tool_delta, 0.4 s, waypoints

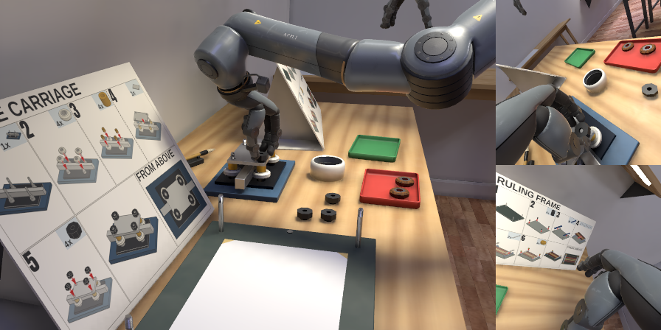R 411 101 1367, 0 100 0, -74 0 68, 96, tips 17 -13 122, 29 106 123, 6 107 125, -18 107 121. L 26 312 958, 0 100 -1, -58 -1 -81, 25, tips 17 -27 123, 25 -67 124, 6 -70 124, -14 -42 57. Camera 395, 0 34 94, 100 0 0

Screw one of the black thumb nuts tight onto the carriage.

R500500500 L501499502500500424502t499501500i500499500m500502500r500500500
